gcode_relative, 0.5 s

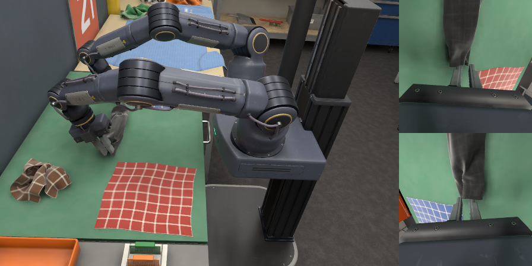R 520 -146 767, -42 3 -91, 91 0 -42, 14. L 521 118 768, -41 -2 -91, -91 0 41, 14. Base. Camera 292 875 1443, -6 -79 -61, -100 2 7

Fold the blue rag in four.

T1 G91 G1 X0.4 Y-20.6 Z17.3 A5.5 B-5.8 C-2.3 S13.7
T2 G91 G1 X0.7 Y21.0 Z17.2 A-5.7 B-5.5 C2.2 S14.0
